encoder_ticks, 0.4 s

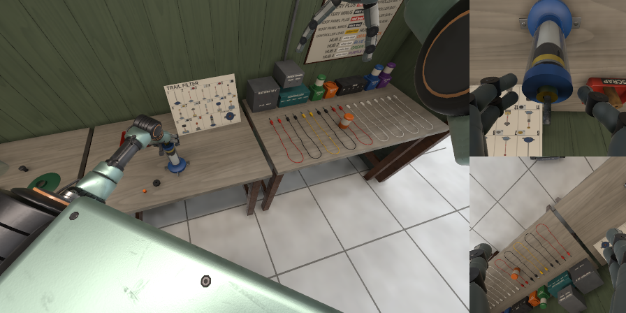R joints 111 -20 5 8 -115 -68, 623 -20 670, 0 0 -100, 0 100 0, 126, tips 0 -75 146, 12 74 147, -12 74 147. L joints 4 41 88 27 -70 -56, 520 534 200, 36 24 -90, -55 84 0, 69, tips 0 43 145, 12 -42 147, -12 -42 147. Torso joints 894. Base. Camera 123 29 865, 54 21 -81, 37 -93 0
3314,1823,2105,2136,740,1273,126,0,-75,146,12,74,147,-12,74,147,2091,2517,3047,2356,1249,1412,69,0,43,145,12,-42,147,-12,-42,147,894,0,0,2048

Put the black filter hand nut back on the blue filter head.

3316,1823,2102,2137,742,1272,126,0,-75,146,12,74,147,-12,74,147,2051,2594,3156,2423,1171,1583,69,0,44,145,12,-43,147,-12,-43,147,894,0,0,2048
